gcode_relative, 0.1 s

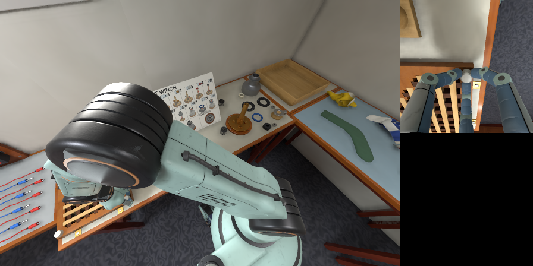R 266 421 43, 2 -1 -100, -87 50 -3, 18, tips 0 -17 146, 16 8 146, -14 8 146. Base. Camera 34 176 693, 48 -27 -83, -48 -88 0

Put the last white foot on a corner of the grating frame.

G91 G1 X0.0 Y0.0 Z0.0 A0.0 B0.0 C0.0 S2.9
M100 (thumb) 0.0 -2.1 1.0
M100 (index) 3.0 1.2 1.1
M100 (middle) -2.3 1.7 1.0
